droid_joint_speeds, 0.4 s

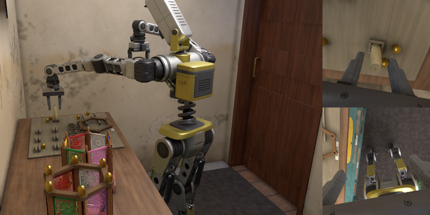R joints 113 13 -80 99 114 -101 89, 341 9 331, 0 0 -100, 0 -100 0, 110. L joints 90 3 111 36 73 78 115, 583 410 92, 0 0 -100, 46 89 0, 42. Torso joints 469. Base. Camera -1016 1147 633, 68 -67 -30, -69 -72 3

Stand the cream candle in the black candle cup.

[0.00, 0.00, 0.00, 0.00, 0.00, 0.00, 0.00, 0.00, -0.01, 0.00, -0.01, -0.01, 0.00, -0.01, 0.01, 0.93, 0.000, 0.000, 0.000, 0.000]
